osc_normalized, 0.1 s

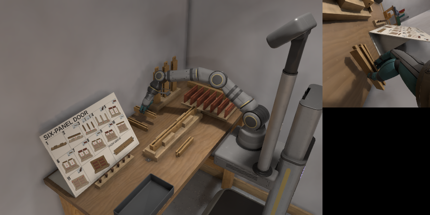R 623 185 74, 31 1 -95, -6 100 -1, 17, tips 14 22 105, 18 52 105, 4 52 105. Base. Camera -220 1173 979, 49 -67 -56, -81 -59 0

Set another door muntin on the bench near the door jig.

[-0.108, 0.019, 0.041, -0.001, 0.000, 0.092, 0.94, 0.000, 0.000, 0.000, 0.000, 0.000, 0.000, 0.000, 0.000, 0.000, 0.000, 0.000, 0.000]
